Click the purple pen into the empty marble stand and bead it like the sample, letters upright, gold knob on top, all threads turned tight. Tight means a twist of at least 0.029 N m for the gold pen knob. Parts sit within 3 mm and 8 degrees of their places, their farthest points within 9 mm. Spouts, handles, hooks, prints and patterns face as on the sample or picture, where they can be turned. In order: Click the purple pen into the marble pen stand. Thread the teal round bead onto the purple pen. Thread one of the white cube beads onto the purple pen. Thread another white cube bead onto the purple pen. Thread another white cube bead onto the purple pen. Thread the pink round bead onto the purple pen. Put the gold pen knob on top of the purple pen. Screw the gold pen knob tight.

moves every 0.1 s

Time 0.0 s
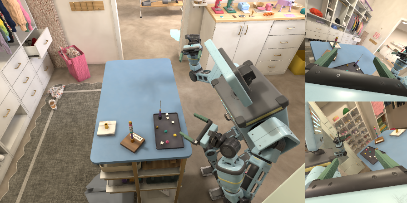C545 R559684531472519406411532533110e588749580 L540692408426507567563473573110e599756338

hold
R500498500 L500498500
R501493500e503493502 L501492500e501492499
R501486500e505485502 L501485500e502485499
R501479500500500501500e505479502 L501478500500500501500e502479500
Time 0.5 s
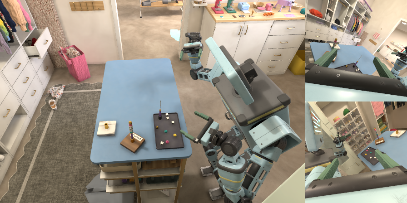C545 R559680531472519406411532532110e589746580 L541687408426507567563473573110e598752337

R501475500e504475504 L500474500e500475499
R501473500e504473504 L500473500e499473499
R500476500e503476502 L501476501e502476500
R500477501e503477501 L501477501e503476500
R501479501500500501500e503479499 L501479500500500501500e505478501
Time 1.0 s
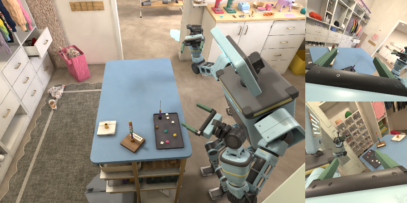C545 R559666531472519406411531532110e591732582 L541673408426506567564474573110e599738337

R501480500e503480499 L500479499e506479501
R500480500e504480499 L500479500e506478501
R500479500e504479499 L501479500e507477501
R501479500e505479499 L501479500e508477501
R501480500e506479499 L500480500e509478502
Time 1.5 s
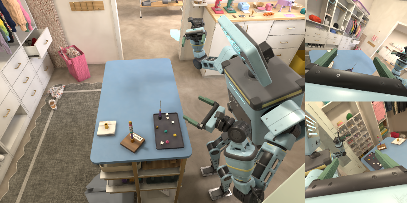C545 R560656531472518406410530532110e593720582 L541663408426505567564475573110e602726338

R500481500e506479498 L500481500e511478502
R499482500e507480498 L499483500e513479503
R498486500500500499500e509483497 L498487499500500499500e516481503
R497493500e510488497 L498494499e516487503
R496500499500501498500e507495499 L497502500500500498500e510495501
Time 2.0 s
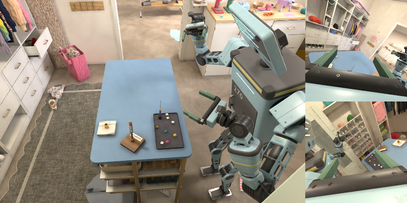C545 R559648531473519406411531532110e597711581 L541655408426506567564474573110e610716339

Re503499501 L498505500
R499500500500500500500
hold
hold
hold
L500499500 B499498504
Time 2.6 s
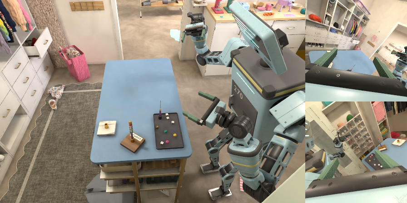C545 R558648531473519406411532532110e598711581 L540656408426507567563473573110e610716339

B497494510
B495490518
B494486524
B493482531
B491479537
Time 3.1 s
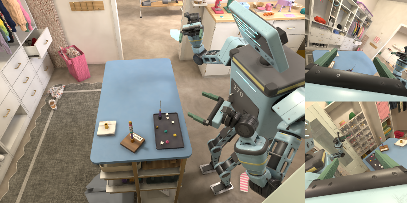C545 R555648530479519404409532526110e590711583 L545656406421507561558473577110e620716343

B490476543
B488473548
B487470553
B487467557
B486464561
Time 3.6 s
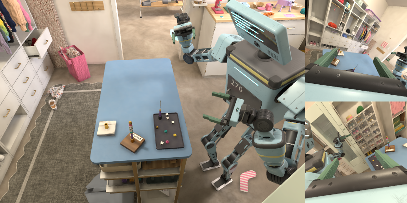C545 R545648528498519402406532508110e570711587 L559656404411507546542473586110e644716356

B485463564
B485462567
B485461568
B485460569
B484460570
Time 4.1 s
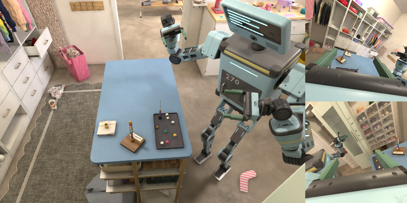C545 R533648523522519404406532485110e542711586 L577656406403507522520473594110e672716381

B484461569
B485462567
B485462566
B485463564
B486465560
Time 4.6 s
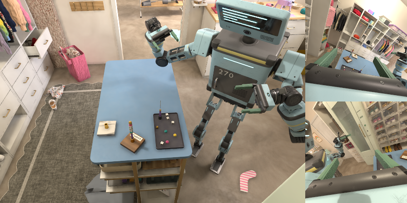C545 R522648514546519413413532462110e516711578 L594656413400507497495473596110e692716412

B487468557
B488471552
B489473547
B490476542
B491479536
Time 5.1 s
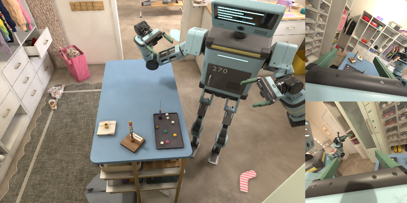C545 R516648506561519423422532446110e498711567 L606656420403507478477473594110e702716438

B493483529
B495487523
B496491517
B497496509
hold
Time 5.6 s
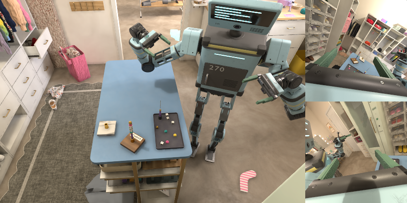C545 R513648502567519428427532440110e491711562 L610656424405507471470473591110e705716449

hold
hold
hold
hold
hold
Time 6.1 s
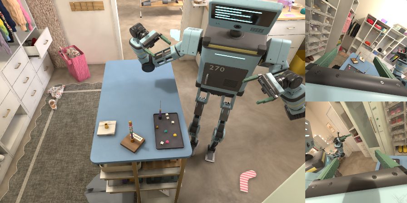C545 R514648502567519428427532440110e491711562 L610656424405507471470473591110e705716449

hold
hold
hold
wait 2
R501501498501500500500
R502501495
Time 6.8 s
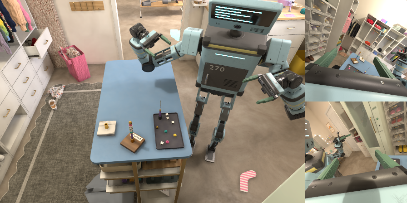C545 R514648502567520428427532440110e491710562 L610656424405507471470473591110e705716449

R502502492502500501500
R503503489503501501500e497495497
R505504487505501501500e497495495
R506505485505501501500e496494495
R506506483506501502500e496493496
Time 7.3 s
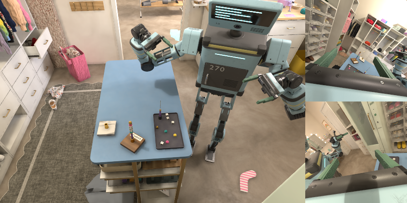C545 R516650495566526429425535444110e489708561 L610656424405507471470473591110e705716449

R507509480507502502500e495492496
R508509479507502503500e495490496
R508512478507502503500e495491496
R509513478507503503500e495489496
R509517477509504504500e495489497
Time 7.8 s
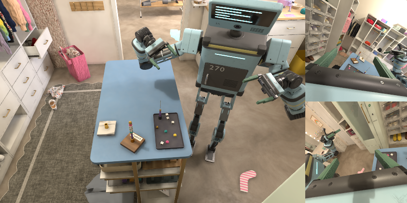C545 R520656485562538431422538451110e487703558 L610656424405507471470473591110e705716449

R509518476509504505500e494487496
R509520477509504505500e494487497
R509524478509504505500e495488497
R507525480508505506500
R506527481508506506500
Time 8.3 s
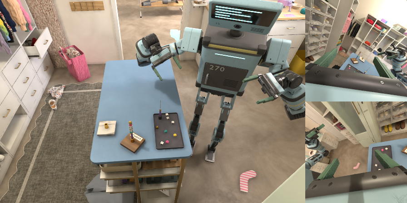C545 R525669471550557435414537465110e484696557 L610656424405507471470473591110e705716449

R505529483509506507500e494485501
R503530485509505507500e494484502
R501532487508506507500e496486501
R500533490507506508500e497487502
R498534493507506508500e497486503
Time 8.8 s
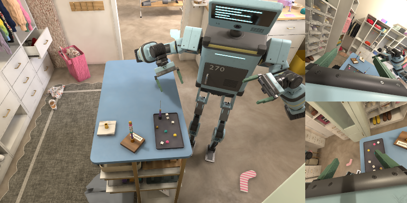C545 R527686464535572440406528480110e481689557 L610656424405507471470473591110e705716449

R496535495507506507500e497486505
R495536498507506507500e497487505
R493534501506506507500e498488506
R492533503506505507500e498488506
R491532505505505507500e498488508
